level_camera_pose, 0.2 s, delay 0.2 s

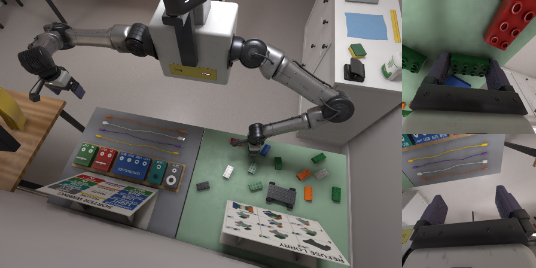R -574 675 522, 0 100 0, -97 0 23, 94. L 196 1091 429, 0 100 0, 2 0 100, 72. Camera 1110, -6 90 43, 100 7 0
R357669381500600500403500523094 L549773357500600500502500600072

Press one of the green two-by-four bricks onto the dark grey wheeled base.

L549773357500600500501500600053
